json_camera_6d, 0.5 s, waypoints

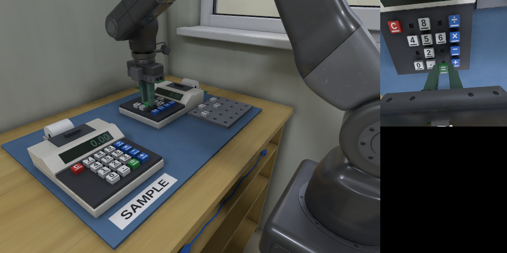R -135 -85 724, -1 86 50, 81 30 -51, 19. Base. Camera 377, 1 -86 -50
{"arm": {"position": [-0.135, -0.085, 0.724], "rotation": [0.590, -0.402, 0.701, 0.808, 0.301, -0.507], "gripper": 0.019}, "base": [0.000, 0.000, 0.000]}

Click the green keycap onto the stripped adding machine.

{"arm": {"position": [-0.135, -0.072, 0.732], "rotation": [0.589, -0.402, 0.701, 0.808, 0.301, -0.507], "gripper": 0.000}, "base": [0.000, 0.000, 0.000]}
